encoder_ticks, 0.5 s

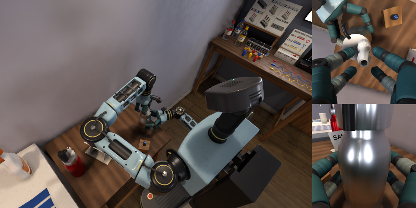R joints -15 -6 -6 111 -106 66 -170, 415 23 93, 37 93 -8, 93 -37 0, 66, tips 19 -41 131, 19 42 131, -19 42 131, -19 -42 131. L joints 95 26 -82 103 97 -99 16, 418 42 225, 0 0 -100, -47 89 0, 25, tips 19 20 131, 19 -21 131, -19 -20 131, -19 20 131. Torso joints 742. Base. Camera 1 401 951, 43 -46 -77, -63 -77 11
1881,1975,1980,3317,841,2800,111,66,19,-41,131,19,42,131,-19,42,131,-19,-42,131,3129,2341,1113,3219,3150,925,2228,25,19,20,131,19,-21,131,-19,-20,131,-19,20,131,742,0,0,2048

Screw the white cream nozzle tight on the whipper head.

1881,1976,1980,3314,841,2801,112,52,18,-15,126,20,3,121,-18,3,121,-18,-3,122,3170,2377,1078,3277,3188,953,3013,25,19,21,131,19,-22,131,-19,-20,131,-19,20,131,741,0,0,2048
